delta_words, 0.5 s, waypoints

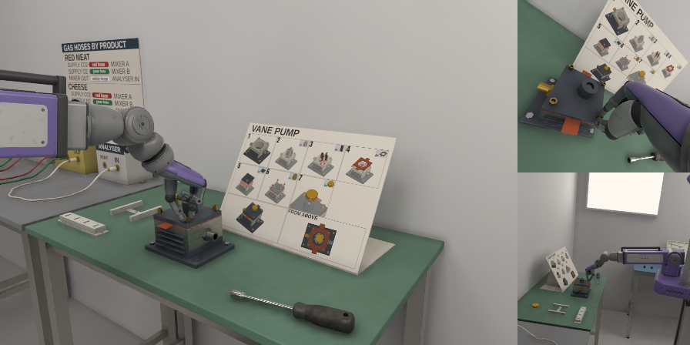R -159 305 830, -2 100 0, 81 1 59, 0, tips 16 41 122, 16 61 122, 7 33 70, -8 29 64, -17 31 56. Base. Camera 1235, 0 25 97, 100 1 0

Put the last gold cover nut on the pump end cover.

R away 2 tipnear 1 cw 66 tipright 1t501507497i501490498m500500500r500500499l501499502 B500500500
